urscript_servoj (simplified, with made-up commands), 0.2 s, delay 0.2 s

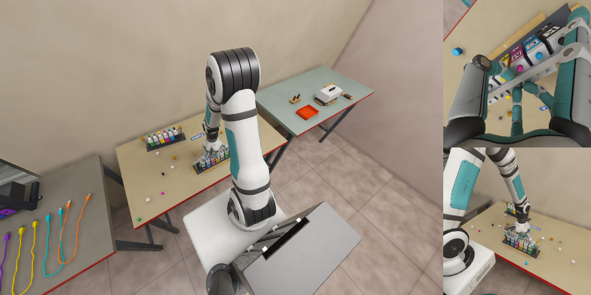R joints 11 27 128 0 25 -11, 455 -77 86, 0 0 -100, 100 -1 0, 22, tips 0 -20 133, 103 -34 137, 11 15 132, -11 15 131, -104 -34 136. Torso joints 785. Base. Camera 3 148 861, 49 -31 -82, -53 -85 0
servoj([0.1955, 0.4749, 2.2323, 0.0087, 0.4324, -0.1887])
rq_move(220)
set_thumb([0.000, -0.020, 0.133])
set_index([0.103, -0.034, 0.137])
set_middle([0.011, 0.015, 0.132])
set_ring([-0.011, 0.015, 0.131])
set_little([-0.104, -0.034, 0.136])
set_torso([0.785])
set_base([0.000, 0.000, 0.0000])

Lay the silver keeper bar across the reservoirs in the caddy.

servoj([0.1962, 0.4563, 2.2339, 0.0085, 0.4488, -0.1892])
rq_move(212)
set_thumb([0.000, -0.021, 0.133])
set_index([0.105, -0.034, 0.137])
set_middle([0.013, 0.017, 0.133])
set_ring([-0.013, 0.018, 0.132])
